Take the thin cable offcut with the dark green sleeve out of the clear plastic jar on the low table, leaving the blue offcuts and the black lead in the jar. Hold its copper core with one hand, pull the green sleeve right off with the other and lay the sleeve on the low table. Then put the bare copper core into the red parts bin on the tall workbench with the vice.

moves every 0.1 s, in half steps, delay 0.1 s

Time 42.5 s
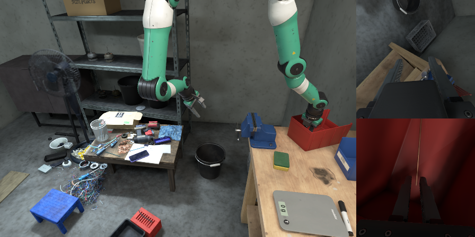C534 R657690474514597522552511415015e607585459 L520657493541584536557446562050e470583420

R500462492494496485500
R503444487492496475500
R504422483490494468500
R503408479488492462512
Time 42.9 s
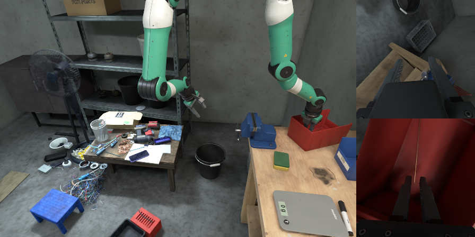C534 R657684472522596519554504416015e598588459 L520657493541584536557446562050e470583420

R504396476487490458500
R504392476486490454524
R506390474485490452500
R505394472485490452500
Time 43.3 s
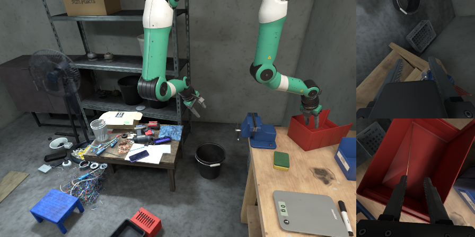C534 R658669469541590514557487419039e579589458 L520657493541584536557446562050e470583420

R507402471487490456500
R506414474488492460500
R505432478490494468500
R502452485492496475500
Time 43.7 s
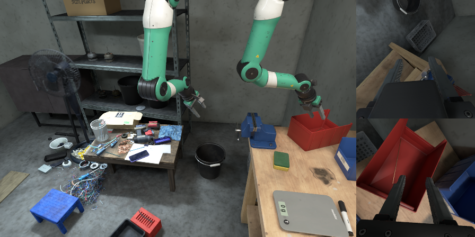C534 R658655465560579511556469423039e564587459 L520657493541584536557446562050e470583420

R501470489
hold
R501494498
hold
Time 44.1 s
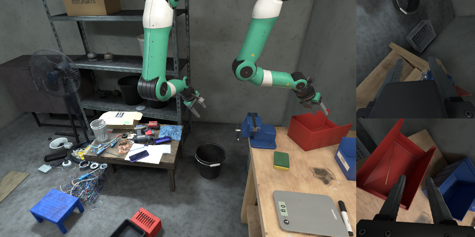C534 R658650463566574510554462425039e559586459 L520657493541584536557446562050e470583420

hold
hold
hold
hold
